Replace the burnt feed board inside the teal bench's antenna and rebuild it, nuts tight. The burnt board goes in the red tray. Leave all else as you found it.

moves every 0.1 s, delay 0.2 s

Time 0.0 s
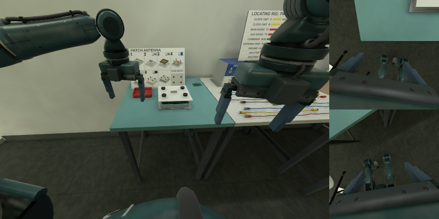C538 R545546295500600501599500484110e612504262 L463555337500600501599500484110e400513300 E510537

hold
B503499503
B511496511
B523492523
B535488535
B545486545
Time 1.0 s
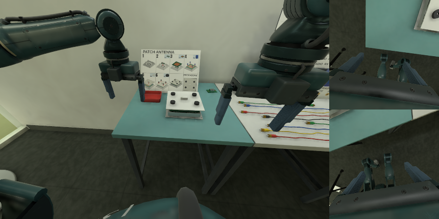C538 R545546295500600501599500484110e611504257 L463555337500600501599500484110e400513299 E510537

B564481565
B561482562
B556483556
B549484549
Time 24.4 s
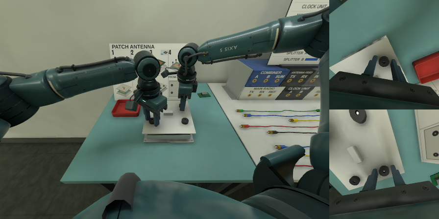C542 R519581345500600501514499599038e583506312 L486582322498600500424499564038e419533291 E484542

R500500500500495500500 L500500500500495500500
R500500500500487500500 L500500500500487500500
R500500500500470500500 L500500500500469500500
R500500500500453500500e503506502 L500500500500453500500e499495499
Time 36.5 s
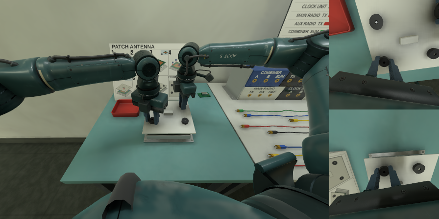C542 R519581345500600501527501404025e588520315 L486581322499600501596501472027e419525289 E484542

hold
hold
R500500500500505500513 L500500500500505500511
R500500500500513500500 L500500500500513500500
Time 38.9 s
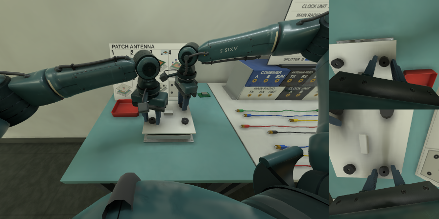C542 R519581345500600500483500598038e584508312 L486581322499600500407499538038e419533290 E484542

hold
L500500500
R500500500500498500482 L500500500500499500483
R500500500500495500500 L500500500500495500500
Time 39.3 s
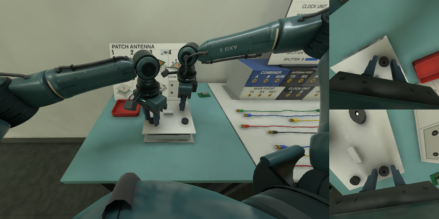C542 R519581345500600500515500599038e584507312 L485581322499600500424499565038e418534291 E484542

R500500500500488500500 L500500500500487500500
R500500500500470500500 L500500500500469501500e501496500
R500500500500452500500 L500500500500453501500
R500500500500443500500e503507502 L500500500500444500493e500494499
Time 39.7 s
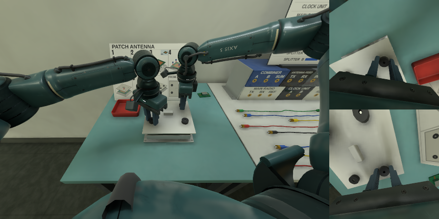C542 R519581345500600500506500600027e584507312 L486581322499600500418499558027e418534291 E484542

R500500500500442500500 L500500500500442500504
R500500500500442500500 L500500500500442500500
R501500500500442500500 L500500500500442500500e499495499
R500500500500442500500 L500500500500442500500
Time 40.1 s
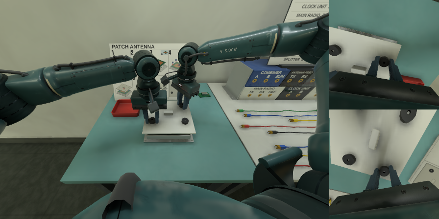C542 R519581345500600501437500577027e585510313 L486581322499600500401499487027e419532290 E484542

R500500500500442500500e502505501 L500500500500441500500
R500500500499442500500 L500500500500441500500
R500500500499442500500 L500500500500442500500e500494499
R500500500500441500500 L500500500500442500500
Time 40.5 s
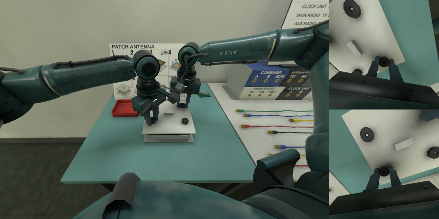C542 R519581345500600501400500505027e586514314 L486581322499600501443500418027e418530290 E484542

R500500500500441500500 L500500500500442500500
R500500500500442500500e502505501 L500500500500442500500e501493499
R500500500500442501500 L500500500500442500500
R500499500499442500500 L500499500500442500500
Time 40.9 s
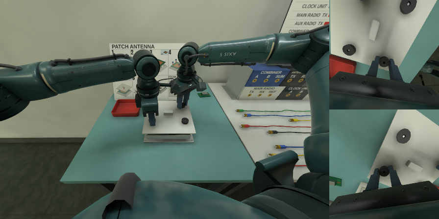C542 R519581345500600501430501428027e587517315 L486581322499600501524501403027e418528290 E484542

R500499500499442500500e501504501 L500499500499441500500e501492499
R500498500500442500500 L500498500500441500500
R500498500500446500500 L500498500500446500500
R500499500500465500500 L500499500500466500500
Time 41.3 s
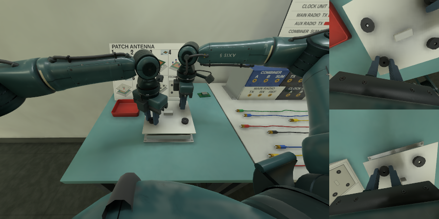C542 R519581345500600500506500400027e587519315 L486581322499600501588501453027e419525289 E484542

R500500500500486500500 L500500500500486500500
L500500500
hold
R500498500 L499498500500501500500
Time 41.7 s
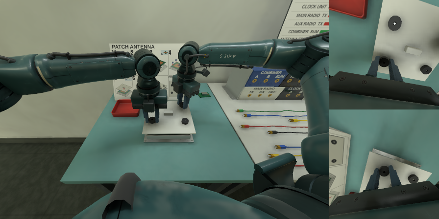C542 R519580345500600501555500417027e588521316 L486580322499600501600501503027e419523289 E484542

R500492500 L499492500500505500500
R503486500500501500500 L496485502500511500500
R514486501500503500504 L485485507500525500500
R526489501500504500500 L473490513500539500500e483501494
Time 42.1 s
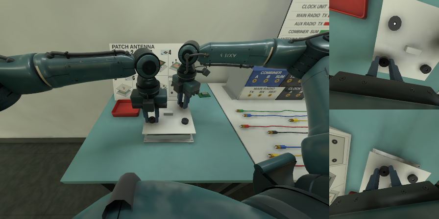C542 R519579345500600501555501417027e588520315 L485579322499600501600501501027e419523289 E484542

R538494501500505500500e529502482 L465497517500547500500e478505492
R546498501499506500500e533505478 L462502519500550500500e478508492
R550501502499507500500 L462510518500551500500e479513493
R550504502500507500500 L465518517500552500500e482515494
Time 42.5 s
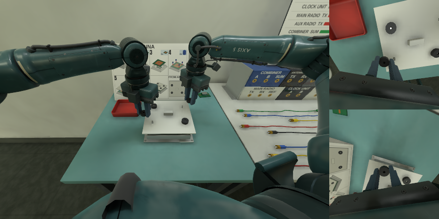C542 R528574345500600501551501414027e596520311 L476575326499600501588501453027e413523287 E484542

R547512501500507500500 L473529513500552501500
R543521501500507499500 L482536509501550501500
R532532501500506499500 L491538504501539500500
R519538501500506499500 L496534501500526500500
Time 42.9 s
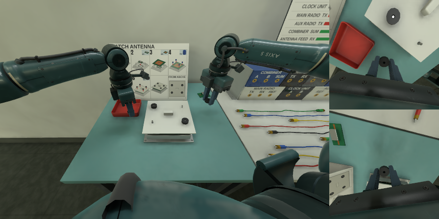C542 R549576346499600501542501409027e609525300 L462582333500600500534500406027e405530284 E484542

R509537500500504500500 L499525500500513500500
R503531500500502500500 L500516500
R500522500 L500508500
R499513500
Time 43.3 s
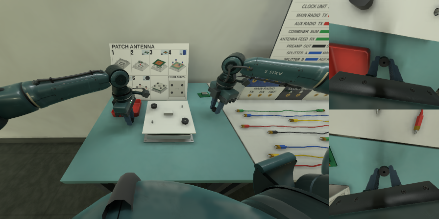C542 R559591346500600500534500406027e614532296 L459596334499600500493500400027e404538284 E484542

R500507500
L500502500
R500501500
hold
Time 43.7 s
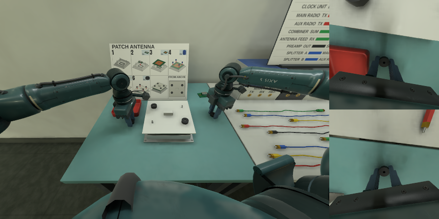C542 R559597346500600501534500406027e614533296 L459597334499600501492501400027e404539284 E484542

hold
L500500500
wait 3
R500501500500500500517 L500500500500500500517
hold
R500500499
hold
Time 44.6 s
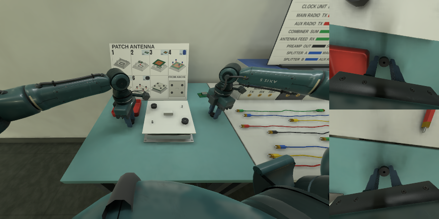C542 R559597346500600500534500406032e614533296 L459597334499600501492501400037e404539284 E484542

hold
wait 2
L500501500
R500496500
R500487500
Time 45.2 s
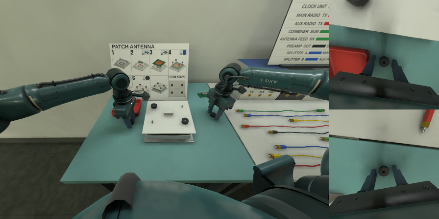C542 R559597346500600500534500406044e614533296 L459597334499600501492501400044e404539284 E484542

R499476500500501500500 L500496500
R497465499500504500500 L500486500
R491460495500506500500 L501477500500507500500
R479461488500507500500 L502471500500526500500
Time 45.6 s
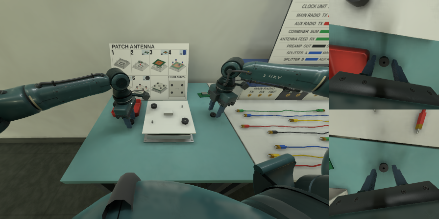C542 R559590346500600501533500406044e614532295 L459596334499600501492501400044e404539284 E484542

R468468481500507500500 L504470502500542500500
R460481476500507500500e485483513 L508470504500550500500e509485504
R456492473500508500500 L513473505500551501500e513486505
R454498472499508500500 L519477507500552500500e519489508
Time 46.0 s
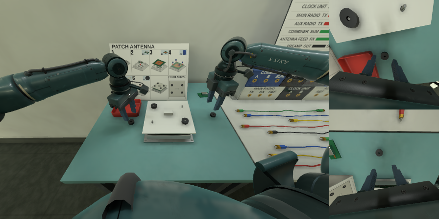C542 R549576340500600501523501403044e612528298 L460585334500600500453500412044e405534284 E484542

R454499472499507500500 L523484509500552500500e525494511
R455500472500506500500 L526490511500552500500e526497510
R461503475 L530494512500548500500e531498511
R472511483500502501500 L534497513500539500500
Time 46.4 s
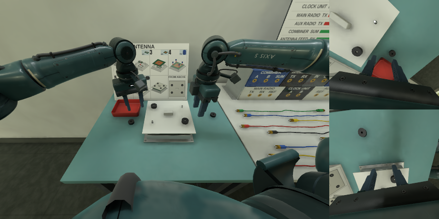C542 R529574328501600501513500401044e603521305 L468576338499600500405499468044e412530288 E484542

R483517490 L534503513501527500500
R493517496 L528511511501513500500
R498512499 L519516507
R500507500 L509516503
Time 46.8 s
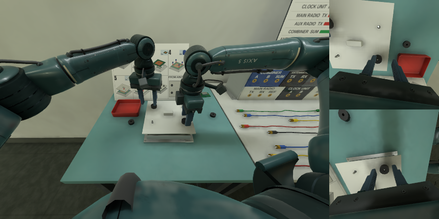C542 R519579321500600501510501401044e593518311 L482576343499600500402499517044e426530292 E484542

R500503500 L503513501
L500508500
hold
hold
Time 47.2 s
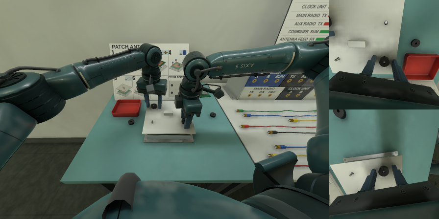C542 R519582322500600501510501401044e593520312 L485582344499600500402499518044e432533294 E484542

R500500500500500500475 L500500500500500500475
hold
hold
hold
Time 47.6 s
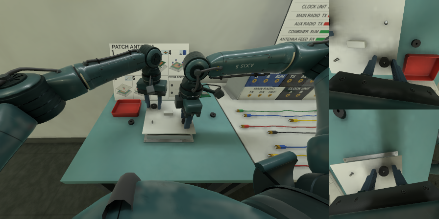C542 R519582322500600501510501401039e593520312 L485582344499600501402499518036e431534294 E484542

hold
hold
R500500499500499500491 L500500500500500500492
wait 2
R500500499499487500500 L500500500500487500500
R500500499499470500500 L500500500500470500500
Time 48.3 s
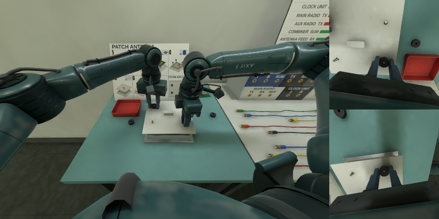C542 R519582322500600501510501401027e593520312 L485582344499600500402499518026e432534294 E484542

R500500499499456500500 L500500500500456500500e499497499
R500500500499448500500 L500500500500449500500
R500500500499444500500e500503501 L500500500500445500500
R500500500499444500500 L499500501500443500500
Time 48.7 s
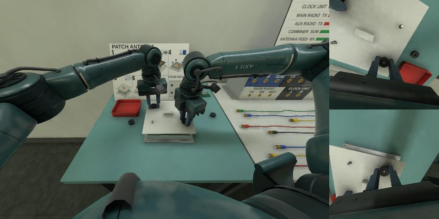C542 R519582322500600501554501416027e593521313 L485582344499600500404499472026e431533293 E484542

R500500500499444500500 L499500500500443500500e498498499
R500500500499444500500 L499500500500444500500
R500500500500443500500e500503501 L499500500500444500500e500496499
R501500500500443500500 L499500500500444500500
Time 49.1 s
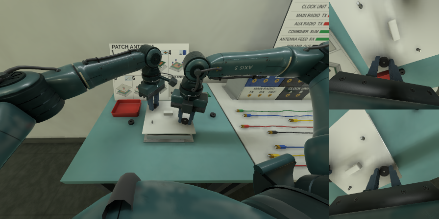C542 R519582322500600501598501481027e593523313 L485582345499600500454500411026e431533293 E484542

R500500500500444500500 L499500500500443500500
R500500500500444500500 L499500500500443500500
R500500500500444500500e500502500 L499500500500444500500e499495500
R500500500500445500500 L499500499500446500500
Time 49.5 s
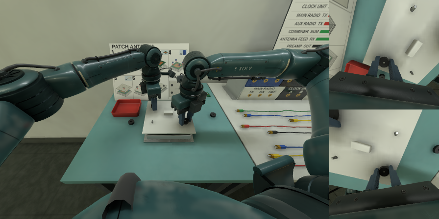C542 R519582322500600500581500558027e594525313 L485582345499600501533501406026e431532293 E484542

R500500500500462500500 L499500499500462500500
R500500500500483500500 L499500499500483500500
hold
hold
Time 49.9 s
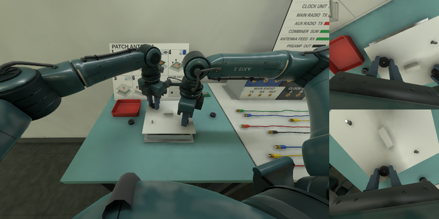C542 R519582322500600501531500595027e593526314 L485582345499600501583501443026e431530293 E484542

L500500500500500500500
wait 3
R500500500500501500511 L500500500500501500512
R500500500500505500500 L499500499499506500500
R500500500500513500500 L499500499499513501500
R500500500500531500500 L500500499500531500500
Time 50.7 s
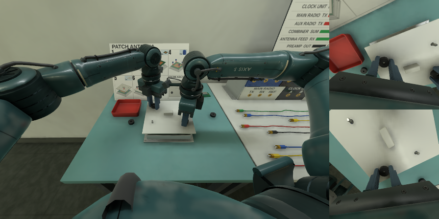C542 R519582322500600501530500595027e594527314 L485582345500600501583501444028e431531293 E484542

R500500500500549500500 L501500500500550500500
R500500500500559500500e500494499 L499500500500559500500e500501500
R500500500500561500500 L500500500500561500500
R500500500500561500500 L500500500501561500500
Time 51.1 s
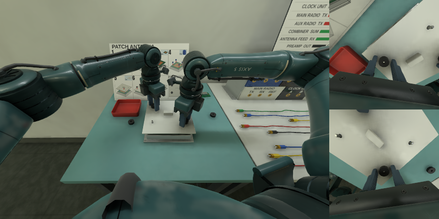C542 R519582322500600500566500575038e594526314 L485582345499600501553501415038e431532293 E484542

R500500500500561500500e500495499 L500501500500561500500e500501499
R500500500500561500500 L500500500500561500500
R500500500500561500500 L500499500500561500500
R500500500500561500500e498495499 L500500500500561500500
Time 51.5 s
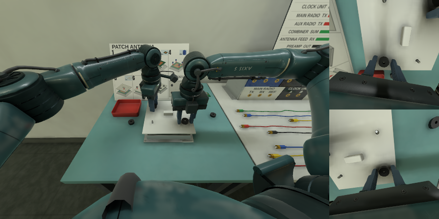C542 R519582322500600500600500497038e594524313 L485582344499600500468500405038e431532293 E484542

R500500500500561500500 L500501500500561500500
R500500499500561500500e499492498 L500500500500561500500e500499500
R500500500500557500500 L500500500500557500500
R500500500500537499500 L500499500501537500500
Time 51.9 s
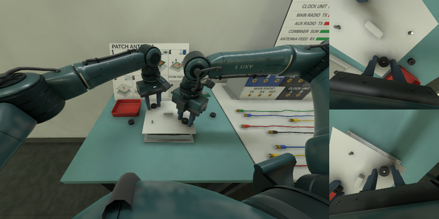C542 R519582322500600500561501421038e593522313 L485582345499600500407499464038e431534294 E484542

R500500500
R500500500500502500500 L500500501500502500500
hold
hold
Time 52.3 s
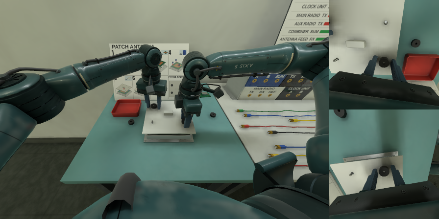C542 R519582322500600500511500401038e593520313 L485582344499600501402499518038e431534293 E484542

R500500500500495500483 L500500500500495500482
R500500500500487500500 L500500500500487500500
R500500500500469500500 L500500500500469500500
R500500500500451500500e501503500 L500500500500450500500e499497500
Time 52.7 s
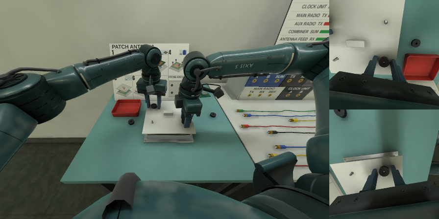C542 R519582322500600500513500401035e593521312 L485582345499600500401499516033e432534294 E484542

R500500500500441500500 L500500500500441500500
R500500500500439500500 L500500500500439500500
R500500500500439500500e501505501 L500500500500439500500e499497500
R500500500500439500500 L500500500500439500500
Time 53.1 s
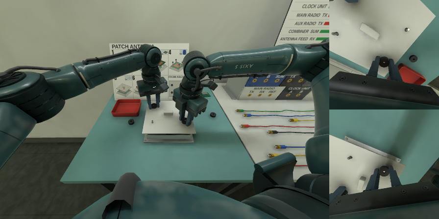C542 R519582322500600501568500426026e593522313 L485582345499600500410499456025e432533294 E484542

R500500500499439500500 L500500500500439500500
R500500500499438500500e501504500 L500500500500439500500e500497501
R500500500499438500500 L500500500500439500500
R500500500500439501500 L500500500500439500500
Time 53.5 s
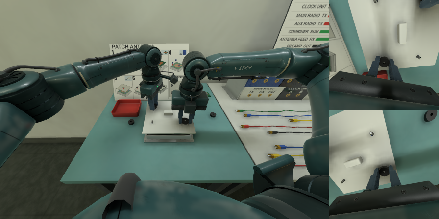C542 R519582322500600501600500505026e593525313 L485582345499600501477500403025e431533293 E484542

R500500500500439501500e501504500 L500500500500439500500e500497500
R500500500500443500500 L500500500500442500500
R500500500499463500500 L500500500500463500500
L500500500500486500500
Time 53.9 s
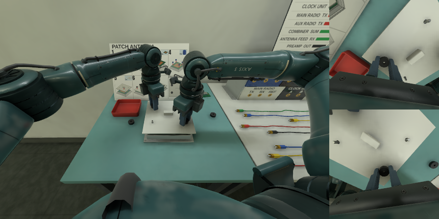C542 R519582322500600501559500581026e594526314 L485582345499600501560501420025e431531293 E484542

R500500500500498500500
hold
L500500500500500500500
R500500500500501500512 L500500500500501500513
R500500500500505500500 L500500500500505500500
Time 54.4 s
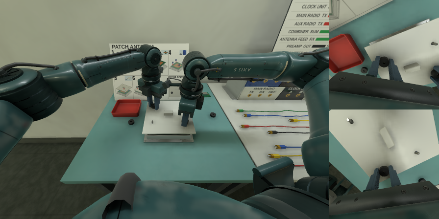C542 R519582322500600500530500595026e594527314 L485582345499600501583501444025e431531293 E484542

R500500500500512500500 L500500500500512500500
R500500500500531500500 L500500500500531500500
R500500500500550500500e500494499 L500500500500549500500e500500499
R500500500500559500500 L500500500500559500500
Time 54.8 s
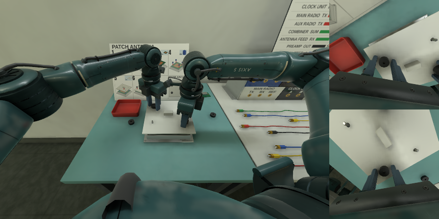C542 R519582322500600500542500591038e594527314 L485582345499600501575501434038e431531293 E484542

R500500500500561500500 L500500500500561500500
R500500500500561500500e500495499 L500500500500561500500e500502500
R500500500500561499500 L500500500500561500500
R500499500500561500500 L500500500500561500500
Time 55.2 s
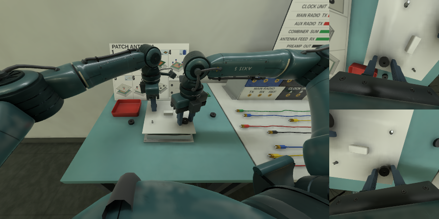C542 R519582322500600500596500529038e594525313 L485582345499600501501501400038e431532293 E484542

R500500500500561500500e500494498 L500501500500561500500e500501500
R501500500500561500500 L500500500500561500500
R500500500500561500500 L500499500501561500500
R500500500500561500500e499494499 L500500500500561500500e500501499
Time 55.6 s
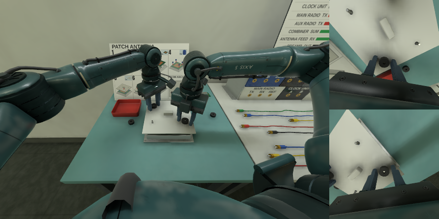C542 R519582322500600500583500445038e593523313 L485582345499600500423499436038e431533293 E484542

R500500500500557500500 L500500500500557500500
R500500500500537499500 L500500500500537500500
hold
R500500500500502500500 L500500500500502500500
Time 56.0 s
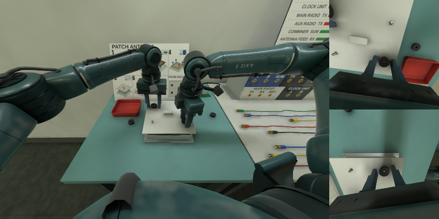C542 R519582322500600500516500401038e593521312 L485582345499600500401499513038e432533294 E484542

hold
R500500500500499500482 L500499500500499500482
R500500500500495500500 L500500501500495500500
R500500500500487500500 L500500500500488500500
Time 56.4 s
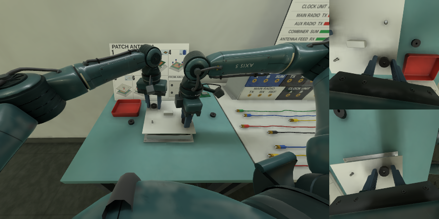C542 R519582322500600500511500401038e593521312 L485582345499600500402499518038e432534294 E484542

R500500500500469500500 L500500500500469500500
R500500500500451500500e500503501 L500500500500450500500e499497499
R500500500500441500500 L500500500500441500500
R500500500500439501500 L500500500500439500500
